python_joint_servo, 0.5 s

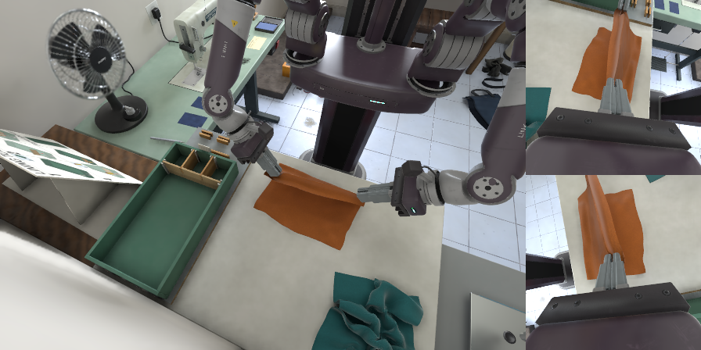R joints 10 32 14 100 -129 -51 -134, 472 -124 109, 5 60 -80, 100 -8 0, 3. L joints 11 24 35 86 -122 -61 -141, 464 99 117, 3 -75 -66, -100 -4 -1, 2. Torso joints 691. Base. Camera 814 15 657, -49 -25 -84, -39 92 -4
right.servo_j([0.169, 0.562, 0.244, 1.738, -2.257, -0.883, -2.335])
right.gripper.move(0.003)
left.servo_j([0.195, 0.425, 0.616, 1.496, -2.134, -1.070, -2.458])
left.gripper.move(0.002)
torso.move(0.691)
base.move(0.000, 0.000, 0.000)

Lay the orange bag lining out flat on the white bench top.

right.servo_j([0.174, 0.532, 0.243, 1.764, -2.269, -0.893, -2.329])
right.gripper.move(0.005)
left.servo_j([0.195, 0.391, 0.616, 1.524, -2.141, -1.078, -2.449])
left.gripper.move(0.001)
